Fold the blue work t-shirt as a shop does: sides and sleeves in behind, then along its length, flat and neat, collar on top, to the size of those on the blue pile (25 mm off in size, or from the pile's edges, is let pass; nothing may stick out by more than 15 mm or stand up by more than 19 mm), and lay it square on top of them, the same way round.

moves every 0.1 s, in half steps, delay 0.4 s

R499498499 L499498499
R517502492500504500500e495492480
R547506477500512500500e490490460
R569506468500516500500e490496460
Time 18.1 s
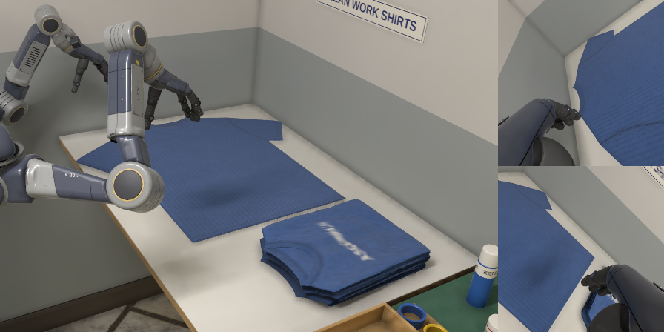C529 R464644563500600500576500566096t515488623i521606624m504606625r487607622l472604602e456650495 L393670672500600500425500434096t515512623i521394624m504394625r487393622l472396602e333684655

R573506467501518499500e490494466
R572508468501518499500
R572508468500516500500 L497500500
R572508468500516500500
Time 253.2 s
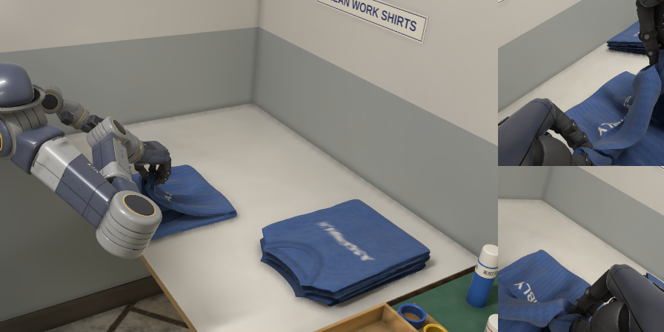C529 R452687574499596529570480569000t515538624i521552626m505551627r488547622l472549609e459651466 L424697607529595490409524465000t516462624i520448626m507448626r487453622l472451609e325699583

R492494521 L497498506
R492494515503500503500 L496500504497500500500
R494496508
hold
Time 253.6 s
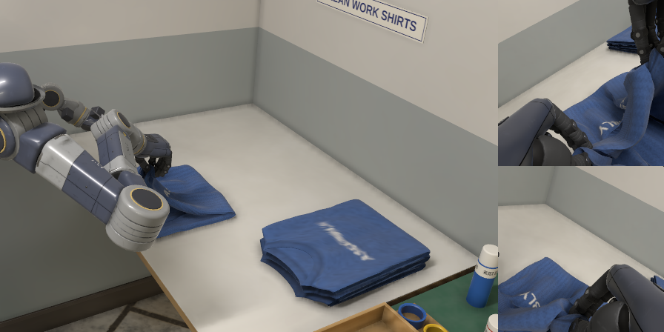C529 R451685579495595530570482569000t515538624i521552626m505551627r488547622l472549609e462651471 L423697609529595486409522465000t516462624i520448626m507448626r487453622l472451609e327699583

hold
hold
R500506506 L501498501
R501512510e504498507
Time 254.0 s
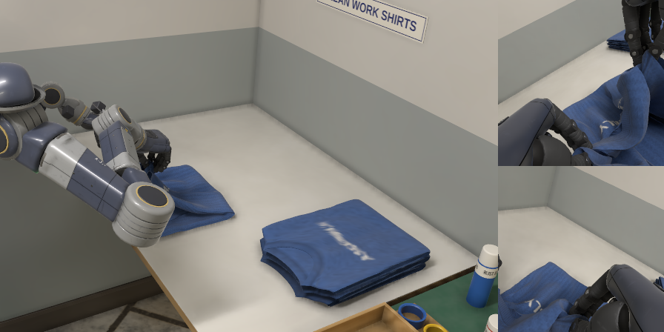C529 R449684582493595532570482569000t515538624i521552626m505551627r488547622l472549609e463652475 L423697610528595485409521465000t516462624i520448626m507448626r487453622l472451609e328699583

R502518511e504500510 L501498504
R505520511e500508508 L501498504
R504522510e497514506 L503498503
R504524507e494514505 L503498503
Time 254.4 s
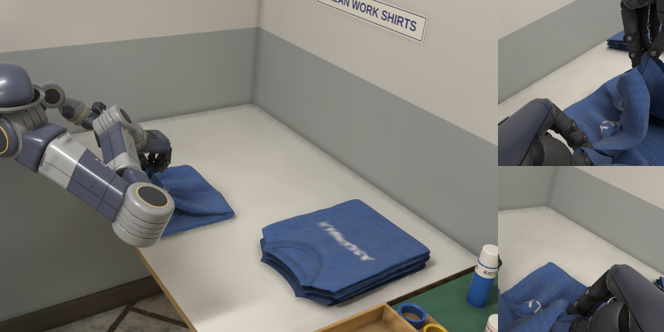C529 R450685583493595532570482569000t515538624i521552626m505551627r488547622l472549609e463653475 L423696610528595485409521465000t516462624i520448626m507448626r487453622l472451609e328699583

R503526506 L503498503
R501526504 L504496504
R501528501
R501526501 L501498504
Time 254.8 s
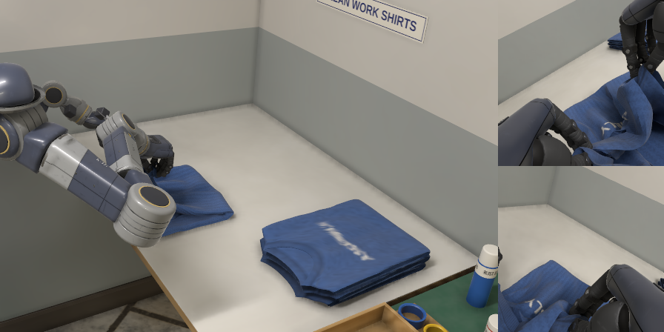C529 R451690586493595532570482569000t515538624i521552626m505551627r488547622l472549609e463654477 L424696611528595485409521465000t516462624i520448626m507448626r487453622l472451609e330700584

R500522500 L501498504
R500516500 L501498501
R499510499
hold
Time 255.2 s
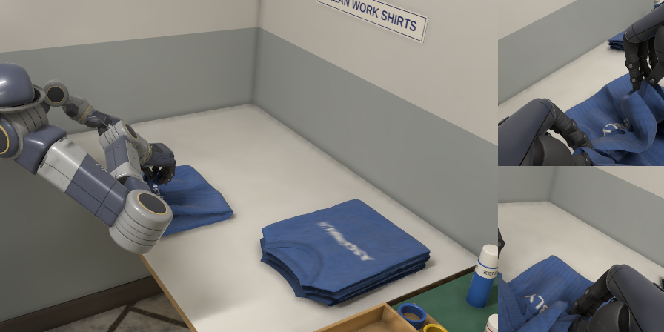C529 R452696587493595532570482569000t515538624i521552626m505551627r488547622l472549609e462658477 L425696612528595485409521465000t516462624i520448626m507448626r487453622l472451609e331700585

hold
hold
hold
R500500494499500499500 L501500499
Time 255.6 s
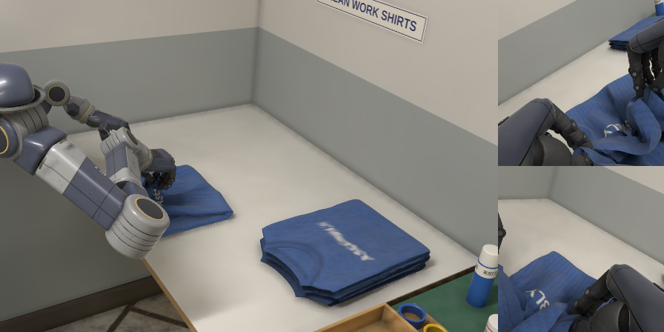C529 R452699587493595532570482569000t515538624i521552626m505551627r488547622l472549609e460660476 L426696613528595485409521465000t516462624i520448626m507448626r487453622l472451609e332700585

R503502489 L504502496
R505502485500500497500 L506502492503500500500
R503504480500500494500 L506502492
R504506477500500494500 L506502492503500497500
R506506478500500494500 L507504490503500497500
R508508476500500494500e489492474 L506506489503500497500
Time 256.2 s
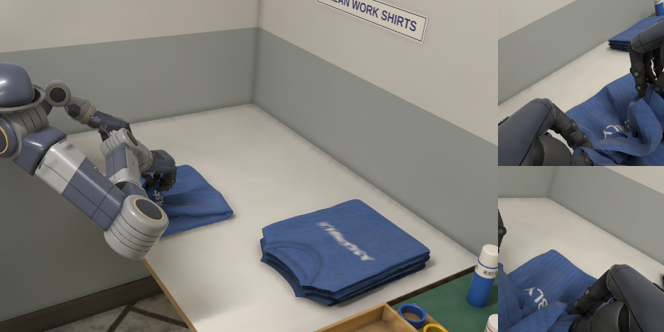C529 R453700585494595531570482569000t515538624i521552626m505551627r488547622l472549609e460660475 L427696612528595485409521465000t516462624i520448626m507448626r487453622l472451609e332700585

R506508475500502494500 L507506490
R506508475500502494500 L506506492504498499500
R505510476500500494500 L505508490
R504510475499500493500 L505508490503500497500
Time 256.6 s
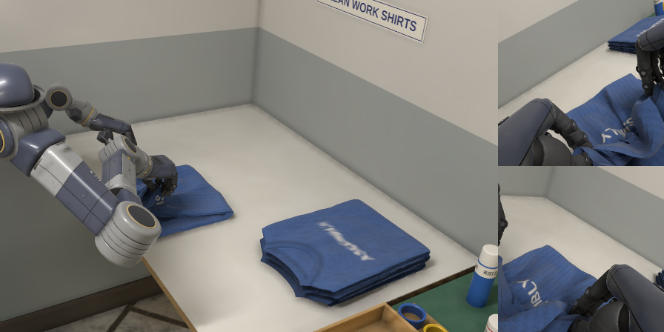C529 R454701580498595532569479569000t515538624i521552626m505551627r488547622l472549609e457660470 L429697610529595487409523465000t516462624i520448626m507448626r487453622l472451609e332700585

R504510475499502490500 L505510490504500496500
R504512475499502490500 L505510490506498497500
R504512475500502492500 L503510492506498497500
R504512477500502492500 L503510492506500497500
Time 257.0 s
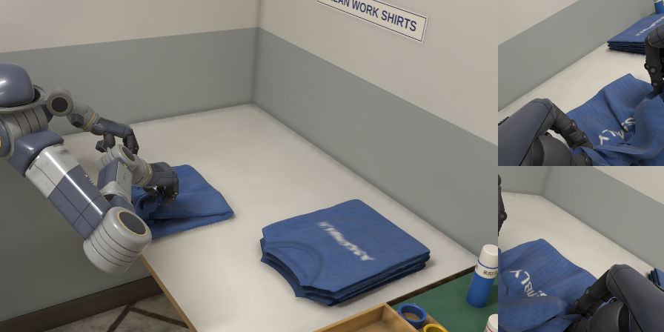C529 R457703574503595532569475568000t515538624i521553626m505551627r488547622l472549609e453659462 L431699608530595490410525465000t516462624i520448626m507448626r487453622l472451609e329700585

R502510479500502492500 L502512493506500497500
R501510480499502493500 L502512496
R499510482499502493500 L502510496503498497500
R499508484500500494500 L500508494503498497500
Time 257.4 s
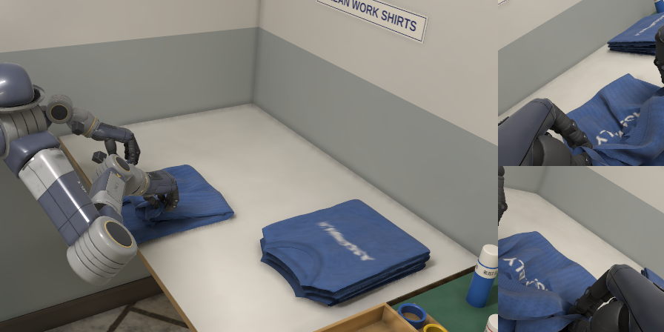C529 R458706569509594532568471567000t515538624i521553626m505551627r488547622l472549609e448661458 L432701607532595494410528466000t516462624i520448626m507448626r487453622l472451609e327699584

R499506487500500494500 L499508496
R500504492 L499504499501500499500
hold
hold
